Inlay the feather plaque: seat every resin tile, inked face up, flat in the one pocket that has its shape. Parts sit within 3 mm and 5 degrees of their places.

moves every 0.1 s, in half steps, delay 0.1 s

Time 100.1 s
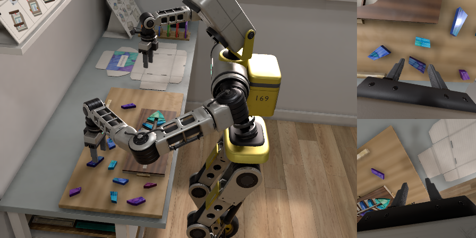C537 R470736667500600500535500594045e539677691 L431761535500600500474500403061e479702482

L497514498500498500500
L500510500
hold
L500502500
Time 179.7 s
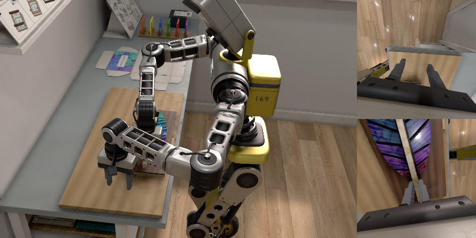C537 R477761537500600503599501489012e480690606 L459735473500600500404500526056e522681436

R499502502501498498500
R498506503
R499510502
R499512502
R500512500
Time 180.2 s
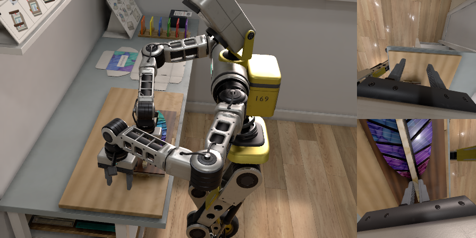C537 R476763538500600503599500490012e480691606 L459735473500600500404500526056e522681436

R500510500
R501508498
R499504497498500499500
R499502497
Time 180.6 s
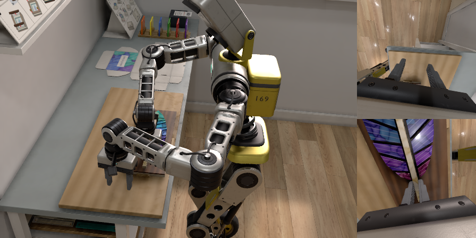C537 R476765538500600503599500490012e480693606 L459735473500600500404500526056e522681436

R499502497496500500500e500496504
R499502497494500501500
hold
hold
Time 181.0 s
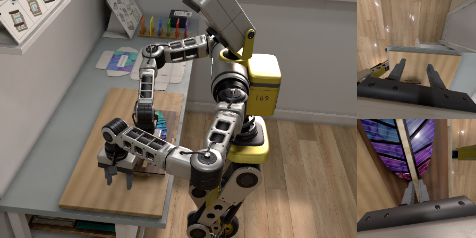C537 R476765537501600500599499489012e480692607 L459735473500600500404500526056e522680436

hold
R499500497499500502505
hold
hold
hold
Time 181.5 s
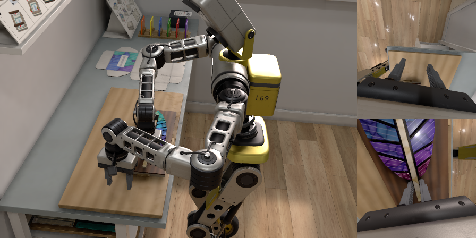C537 R476765537500600500599500489017e480692607 L459735473500600500404500526056e522680436

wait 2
R500490500
R500476504
R500468519
R499466539
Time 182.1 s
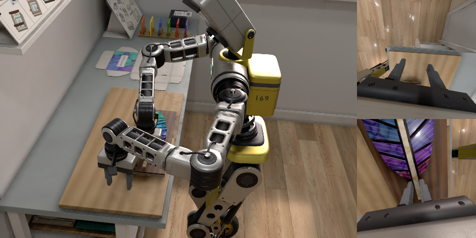C537 R476762538500600500599500490017e479690609 L459735473500600500404500526056e522680436

R498466567
R497468592
R495472610e506470607
R495474622e517468619
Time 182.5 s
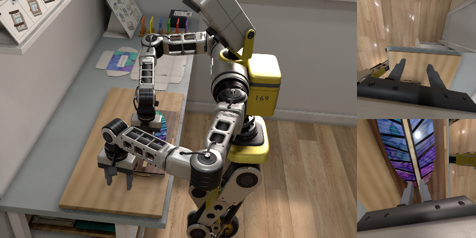C537 R475755554499600499599500489017e479685628 L459735473500600500404500526056e522680436

R496476627
R496478627
R496480627
R495480629
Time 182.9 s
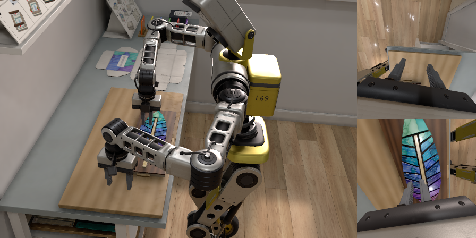C537 R474750580499600499599501489017e487680654 L459735473500600500404500526056e522680436

R495480629e575478603
R496480627
R496480627
R496480627
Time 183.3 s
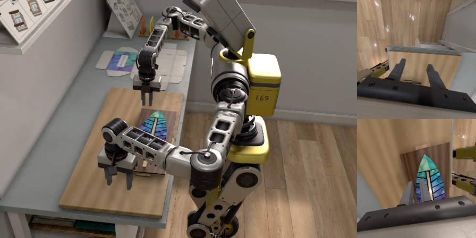C537 R473746608499600499599500489017e505677675 L459735473500600500404500526056e522680436

R494478626
R494478626503500499500
R496480627
R495480624
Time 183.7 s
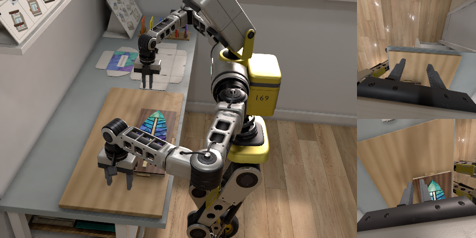C537 R472741635500600500599500490017e525677687 L459735473500600500404500526056e522680436

R494480619
R496482608
R497486588
R498488567
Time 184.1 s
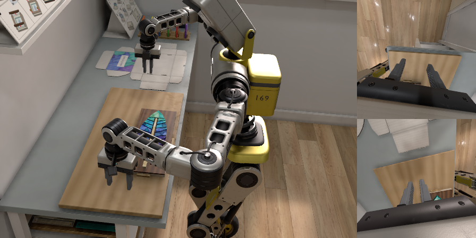C537 R471737659500600500599500490017e537678690 L459735473500600500404500526056e522680436

R497492543
R499496525
R498498511
R500500504
